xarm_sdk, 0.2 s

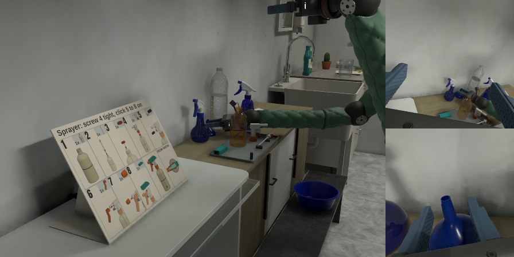R 1055 104 51, 93 33 -17, 34 -94 0, 46. L 561 631 562, 87 -48 -7, -48 -88 4, 110. Base. Camera 279 1684 535, 46 -84 -28, -88 -48 0
right.set_servo_cartesian([1055.1, 103.7, 51.1, -179.9, -80.2, 19.5])
right.set_gripper_position(357)
left.set_servo_cartesian([561.0, 631.2, 561.6, 147.8, -85.2, 3.6])
left.set_gripper_position(850)
base.move(0.0, 0.0, 0.0)

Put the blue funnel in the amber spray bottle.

right.set_servo_cartesian([1055.6, 103.9, 51.3, -179.9, -80.2, 19.4])
right.set_gripper_position(53)
left.set_servo_cartesian([561.2, 631.5, 561.4, 148.2, -85.2, 3.2])
